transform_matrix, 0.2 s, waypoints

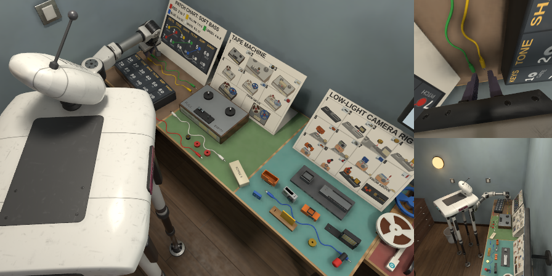R 945 -79 58, 36 25 -90, -66 75 -5, 22. Base. Camera -401 -349 1129, 58 -2 -82, -5 -100 -1
matrix: -0.664 -0.656 0.360 0.945 -0.607 0.753 0.254 -0.079 -0.438 -0.050 -0.898 0.058; gripper: 0.022
base: 0.000 0.000 0.000

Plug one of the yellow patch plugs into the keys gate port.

matrix: -0.630 -0.668 0.397 0.945 -0.568 0.744 0.350 -0.079 -0.529 -0.005 -0.848 0.030
